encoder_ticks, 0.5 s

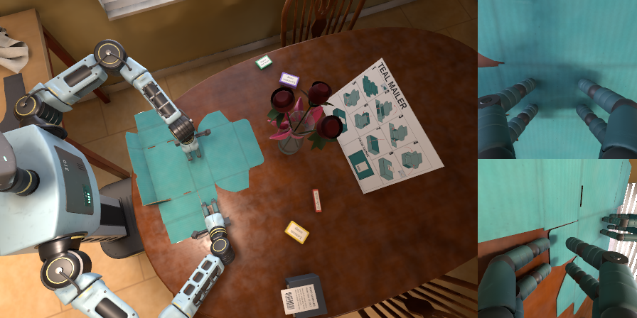R joints 77 65 -101 97 136 -51 -86, 454 -173 768, -1 76 -66, -1 66 76, 18, tips 19 -16 130, 19 18 131, -19 18 131, -19 -16 131. L joints 95 27 -111 97 92 -71 159, 457 79 762, 1 0 -100, 1 -100 0, 49, tips 18 32 131, 19 -33 131, -19 -33 131, -19 33 131. Torso joints 578. Base. Camera 511 -300 1825, 10 25 -96, 94 -34 1
2926,2784,897,3147,3591,1470,1070,18,19,-16,130,19,18,131,-19,18,131,-19,-16,131,3130,2359,787,3154,3095,1240,3860,49,18,32,131,19,-33,131,-19,-33,131,-19,33,131,578,0,0,2048

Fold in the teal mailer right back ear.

2926,2768,897,3156,3580,1488,1093,22,19,-20,131,19,18,131,-19,19,131,-19,-20,131,3119,2356,782,3146,3089,1249,3856,51,18,34,132,19,-32,131,-19,-33,131,-19,33,131,577,0,0,2048
